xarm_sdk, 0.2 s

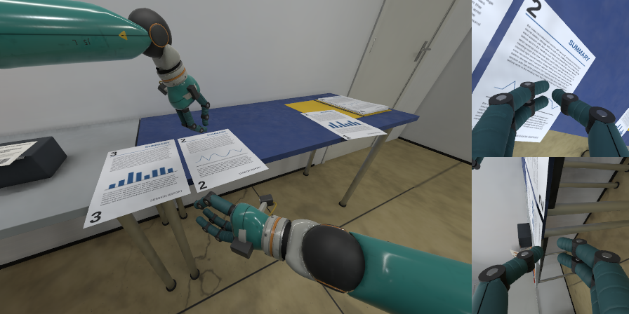R 403 70 751, 48 83 -27, -12 -24 -96, 17, tips 0 -18 145, 12 17 146, -12 17 147. L 645 101 845, 36 -24 -90, 77 -48 43, 3, tips 0 11 145, 12 -10 147, -12 -10 147. Base. Head 0 35. Camera 195 0 1038, 82 0 -57, 0 -100 0
right.set_servo_cartesian([402.9, 69.8, 751.3, -105.6, -0.7, -29.8])
right.set_gripper_position(117)
right.move_thumb(0.0, -17.8, 145.5)
right.move_index(11.5, 16.7, 146.5)
right.move_middle(-11.5, 16.8, 146.6)
left.set_servo_cartesian([644.6, 101.4, 844.5, 154.7, 0.6, 57.7])
left.set_gripper_position(20)
left.move_thumb(0.0, 10.5, 145.0)
left.move_index(11.5, -9.7, 146.9)
left.move_middle(-11.5, -9.5, 146.6)
base.move(0.0, 0.0, 0.0)
head.move(0.0, 35.0)

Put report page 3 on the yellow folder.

right.set_servo_cartesian([428.9, 100.8, 750.3, -105.6, -0.7, -29.8])
right.set_gripper_position(115)
right.move_thumb(0.0, -17.7, 145.5)
right.move_index(11.5, 16.6, 146.4)
right.move_middle(-11.5, 16.6, 146.6)
left.set_servo_cartesian([644.8, 101.3, 844.3, 154.6, 0.7, 57.7])
left.set_gripper_position(23)
left.move_thumb(0.0, 10.7, 145.1)
left.move_index(11.5, -9.6, 146.9)
left.move_middle(-11.5, -9.2, 146.5)
base.move(0.1, -0.2, 0.0)
